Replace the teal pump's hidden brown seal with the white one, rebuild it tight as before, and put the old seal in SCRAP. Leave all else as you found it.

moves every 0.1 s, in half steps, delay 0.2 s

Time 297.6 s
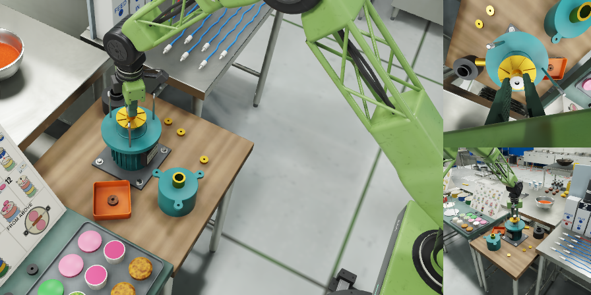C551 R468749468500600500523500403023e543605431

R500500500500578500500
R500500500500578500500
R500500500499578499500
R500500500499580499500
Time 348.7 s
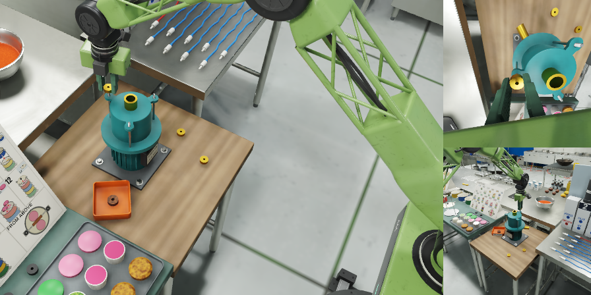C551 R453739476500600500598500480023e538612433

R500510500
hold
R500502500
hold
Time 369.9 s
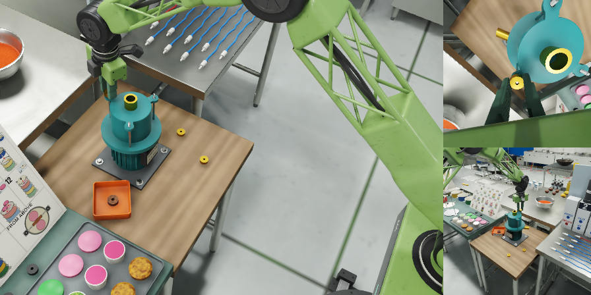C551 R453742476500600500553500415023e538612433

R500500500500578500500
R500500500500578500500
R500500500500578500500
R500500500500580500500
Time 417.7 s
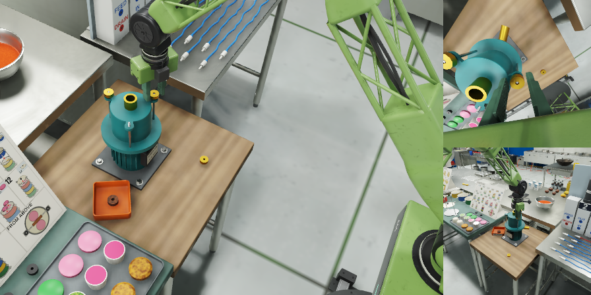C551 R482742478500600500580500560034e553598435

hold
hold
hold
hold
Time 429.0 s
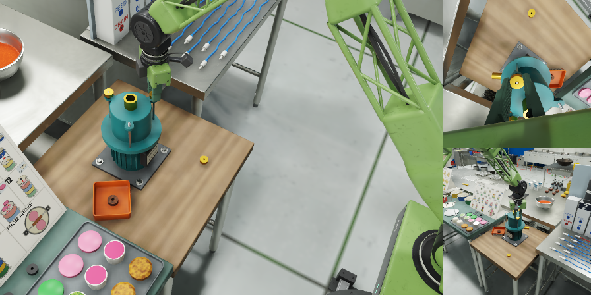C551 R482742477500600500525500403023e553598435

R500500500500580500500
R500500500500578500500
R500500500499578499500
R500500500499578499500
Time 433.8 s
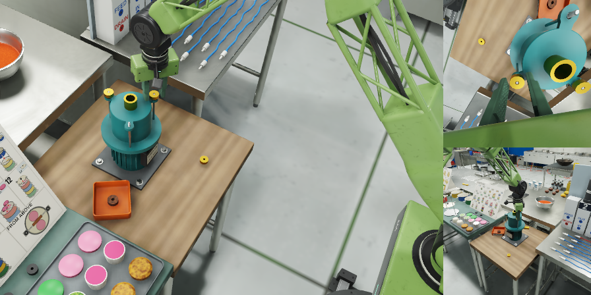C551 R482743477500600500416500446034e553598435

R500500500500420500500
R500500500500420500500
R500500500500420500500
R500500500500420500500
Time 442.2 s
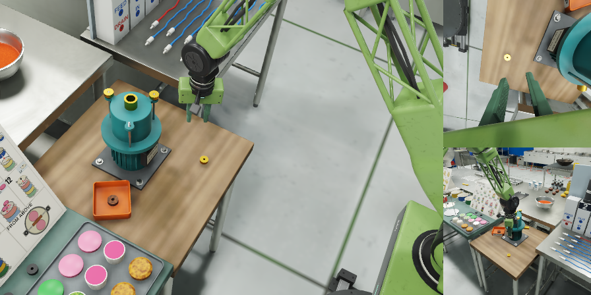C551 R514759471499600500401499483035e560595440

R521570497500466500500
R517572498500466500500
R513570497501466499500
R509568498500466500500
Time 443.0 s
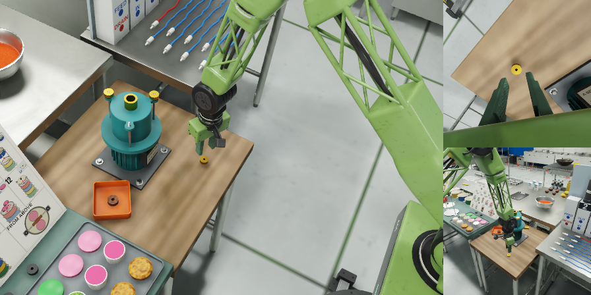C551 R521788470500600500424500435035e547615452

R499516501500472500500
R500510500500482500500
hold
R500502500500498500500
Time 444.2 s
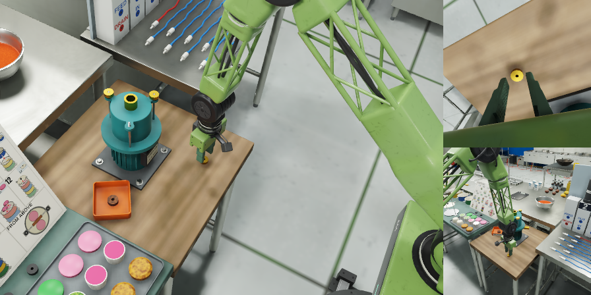C551 R521794470500600500442500418035e545618453

hold
R500518500
R501534499
R500532500
R500518500
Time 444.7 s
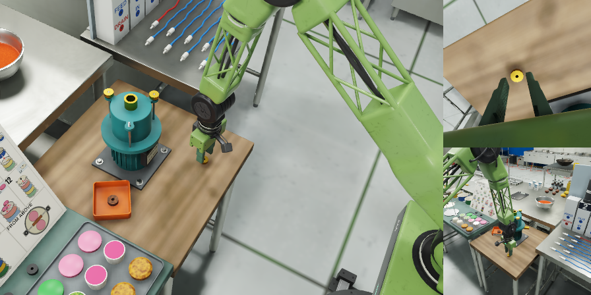C551 R521797470500600500442500418035e543622455

hold
R500504500
R500500500500500500466
hold
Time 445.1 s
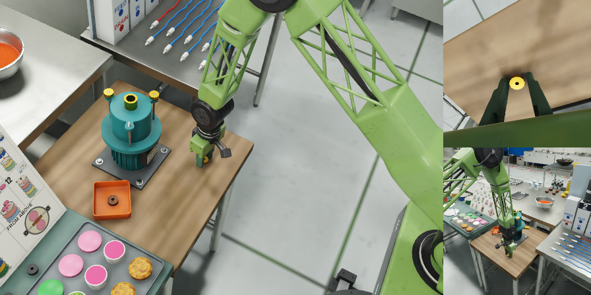C551 R521800470500600500442500418035e542624455

hold
hold
hold
hold
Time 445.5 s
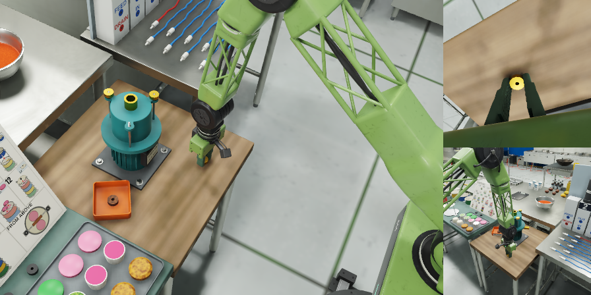C551 R521800470500600500442500418024e541624455

hold
hold
R500488500500488500500
R500474500500476500500
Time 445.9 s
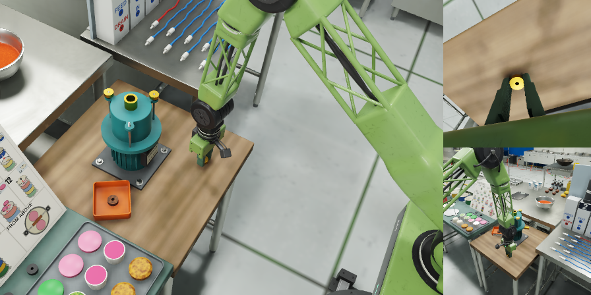C551 R521800470500600500442500418023e541624455

R500456500500470500500
R499446501500466500500
R496434498500464500500
R495430497500464500500
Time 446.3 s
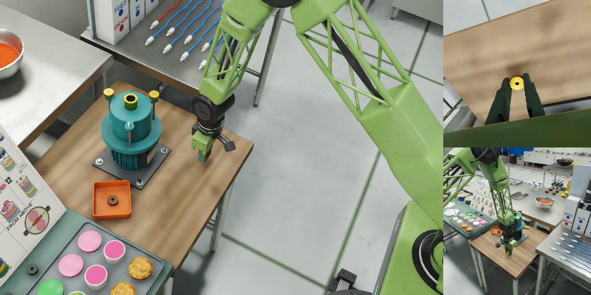C551 R521792470500600500462500408023e546617452

R492430497500464500500
R489430497500466500500
R483432493500466500500
R481432493500464500500
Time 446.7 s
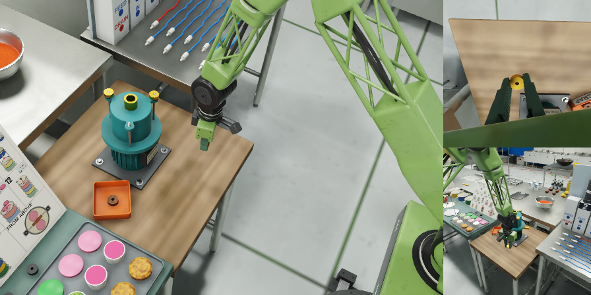C551 R519776469500600500488500401023e553605446

R478434493500464500500
R475434490500466500500
R471436488500466500500
R467438490500464500500
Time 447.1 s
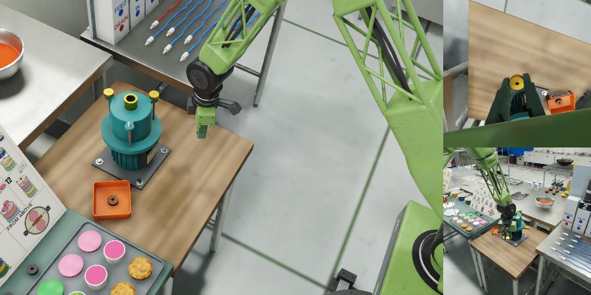C551 R514761467500600500515500401023e558595438

R464442487499464499500
R460442485500466500500
R457448485500466500500
R454450485500464500500
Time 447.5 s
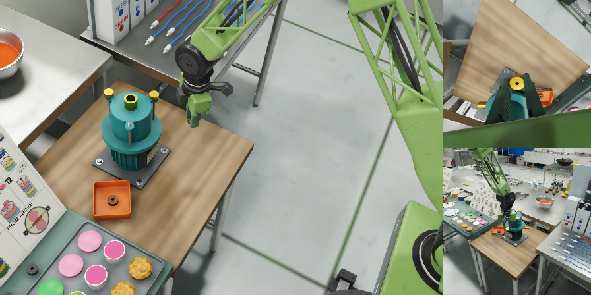C551 R506748464500600500541500409023e562589431

R447454483499464501500
R446458481499466501500
R443464481500466500500
R440468478500464500500
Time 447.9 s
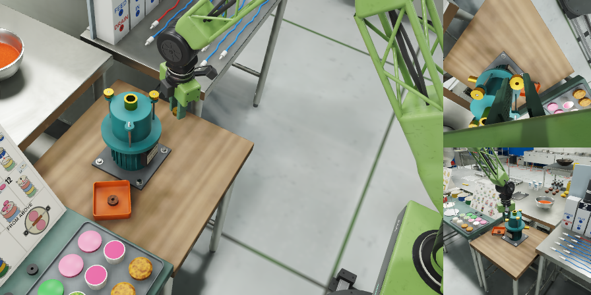C551 R495738461500600500564500423023e561586425

R438474478500466500500
R436482476500466500500
R436492476500464500500
R438500478500464503500
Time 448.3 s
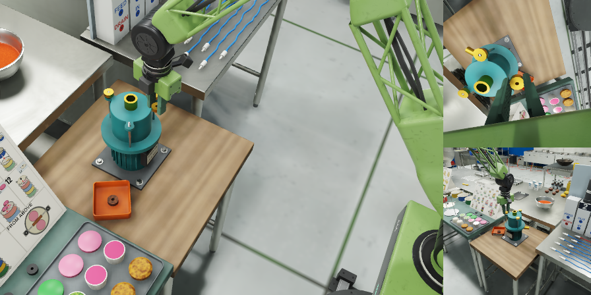C551 R482732456501600500582499443023e557588420

R449512484500466503500
R462520488500466500500
R476522492500464500500
R490522495500466500500
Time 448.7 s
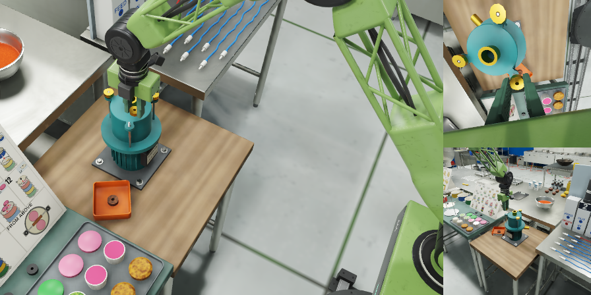C551 R470734452500600500595500467023e550593418

R499518499499476501500
R500514500499486501500
R501506501500492500500
hold
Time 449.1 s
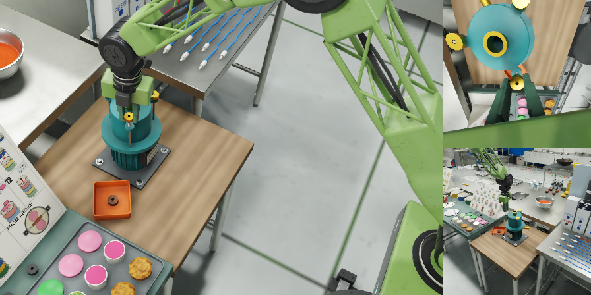C551 R469738451500600500599500486023e547596419

R500500500
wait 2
R500502500
R500504500
R500510500
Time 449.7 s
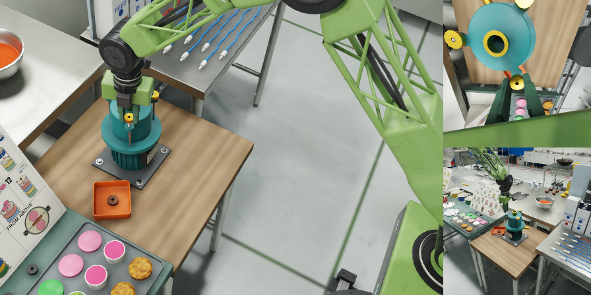C551 R469738451500600500599500488023e547596419

R500514500
R500516500
R500514500
R500510500
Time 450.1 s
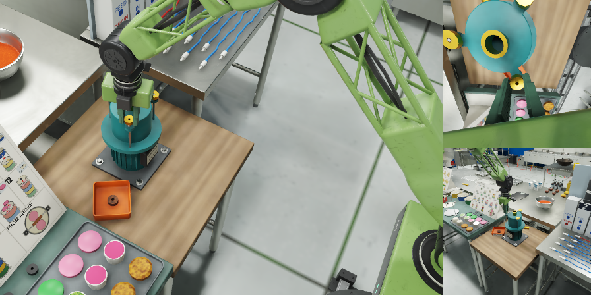C551 R469741451500600500599500488023e546597419

R500506500
hold
hold
R500504500500516500500
R500504500500534500500
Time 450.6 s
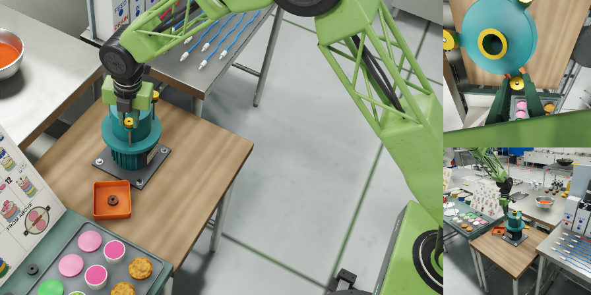C551 R469742451500600500599500488023e545598419

R500504500500554500500
R501504501500572500500
R501504501500582500500
R500504500500584500500
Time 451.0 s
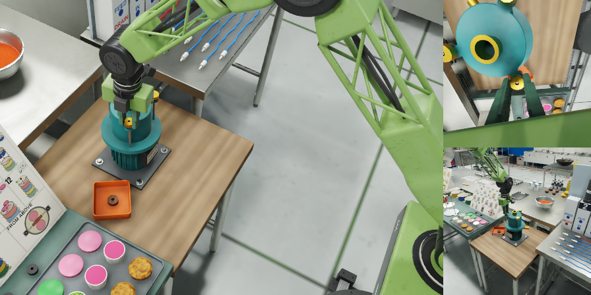C551 R469742451500600500591500458023e545598419

R500504500500582500500
R500502500500582500500
R501502501501582499500
R501502501501582499500
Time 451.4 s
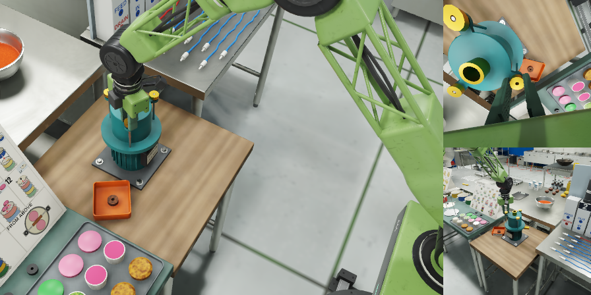C551 R469742451500600500549500413023e545598419

R500502500500582500500
R500502500500582500500
R501502501500582500500
R501502501500582500500
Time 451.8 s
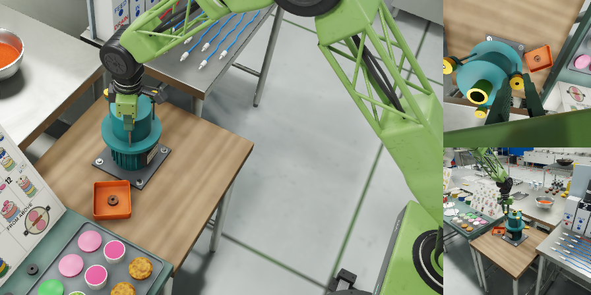C551 R469742451500600500489500401023e545598419

R500502500500582500500
R500502500500582500500
R500502500500582500500
R501502501500582500500
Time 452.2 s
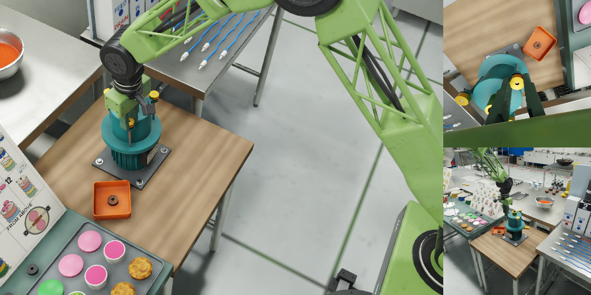C551 R469742451499600500433500426023e545598419

R500502500499582499500
R500502500499582499500
R500502500500582500500
R500502500500580500500
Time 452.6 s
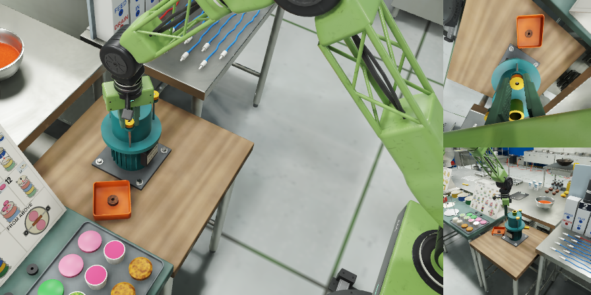C551 R469742451500600500402500480023e545598419

R500502500500580500500
R500502500500582500500
R500502500500582500500
R500502500500582500500
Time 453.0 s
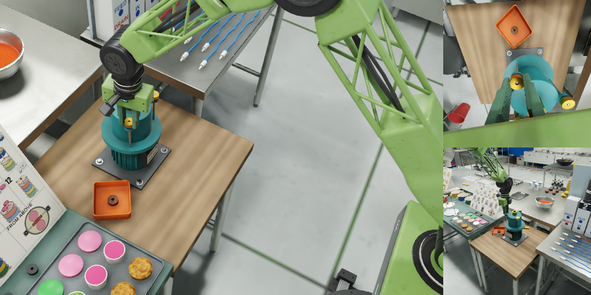C551 R469742451499600500408499540023e545598419

R500502500500582500500
R500502500500580500500
R500502500500580500500
R500502500499582499500
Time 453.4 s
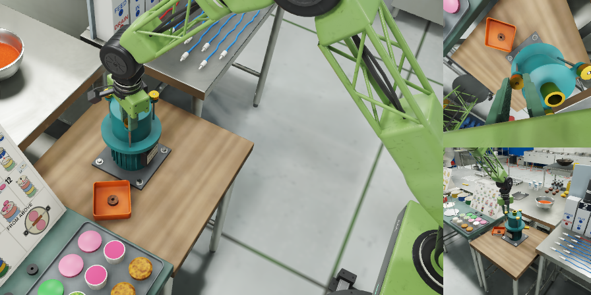C551 R469742451500600500449499586023e545598419

R500502500500566500500
R500502500500534500500
hold
hold
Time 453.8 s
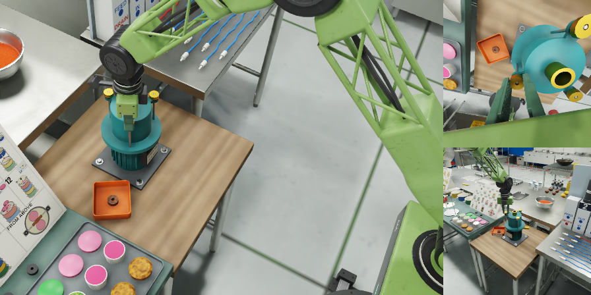C551 R469742451500600500499500600023e545598419

R500502500500498500511
hold
hold
hold
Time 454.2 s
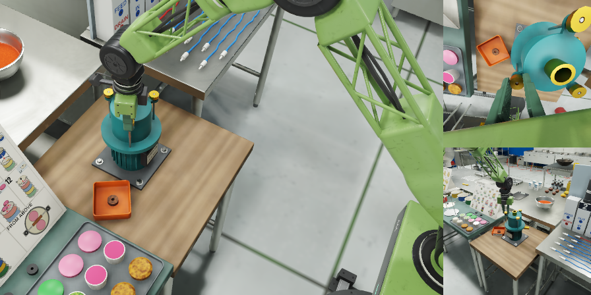C551 R469742451500600500501500600026e545598419

hold
R500498500500486500500
R500496500500470500500
R500496500500448500500
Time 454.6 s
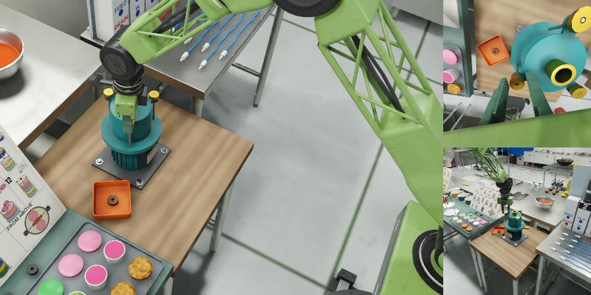C551 R469743451500600500499500600034e545598419

R500498500500430500500
R500500500500422500500
R500500500500422500500
R500500500500420500500
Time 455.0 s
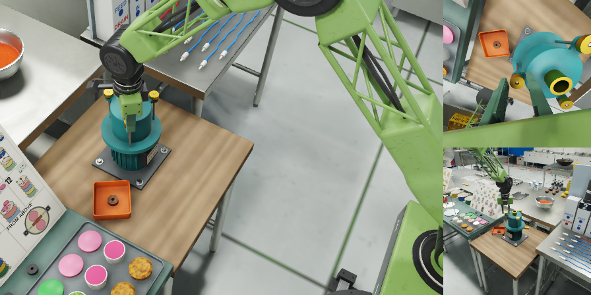C551 R469742451500600500457500590034e545598419

R500500500500420500500
R500500500500420500500
R500500500500420500500
R500500500500420500500
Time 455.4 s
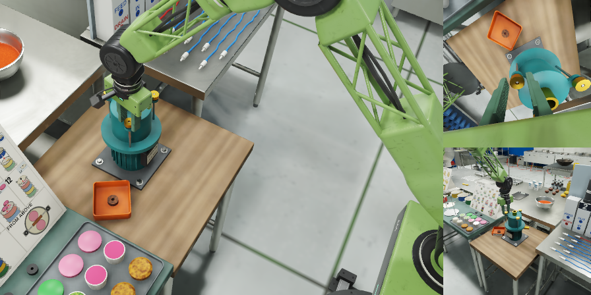C551 R469742451500600500413499549034e545598419

R500500500500422500500
R500502500500422500500
R500500500500420500500
R500500500500420500500
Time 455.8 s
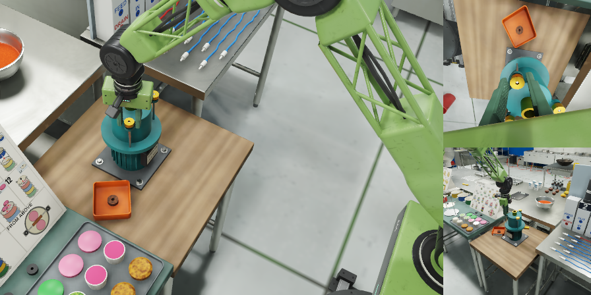C551 R469742451500600500400500491034e545598419

R500500500500420500500
R500500500500420500500
R500500500500420500500
R501500501500420500500
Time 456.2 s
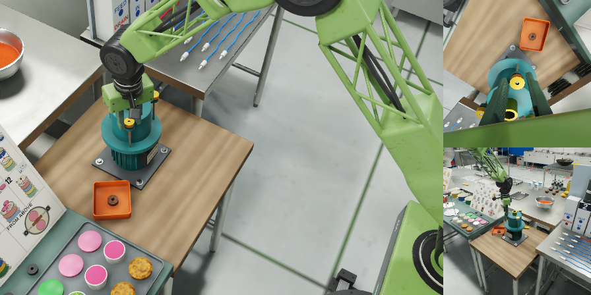C551 R469742451499600500424500435034e545598419

R500500500500420500500
R500500500500422500500
R500500500500422500500
R500500500500420500500
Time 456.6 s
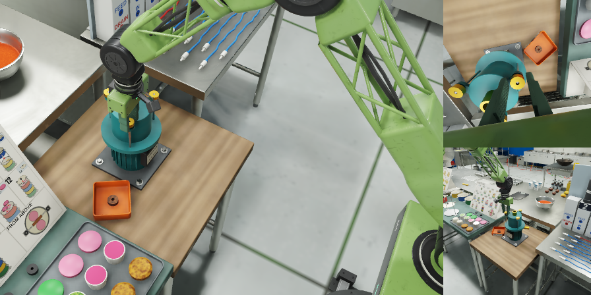C551 R469742451500600500475500403034e545598419

R500500500500420500500
R500500500500420500500
R500500500500420500500
R500500500500420500500
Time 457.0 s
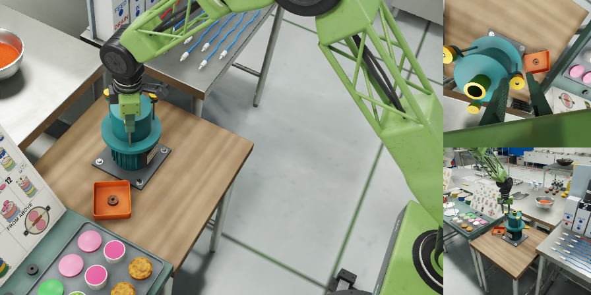C551 R469742451500600500535500406034e545598419

R500500500500420500500
R500502500500420500500
R500500500500422500500
R500500500500422500500
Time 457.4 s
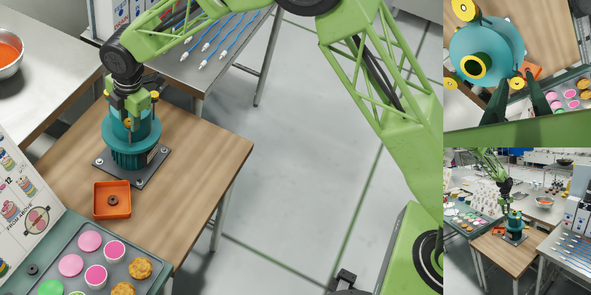C551 R469742451500600500583500444034e545598419

R500500500501420501500
R500500500500420500500
R500500500500420500500
R499500501500420500500
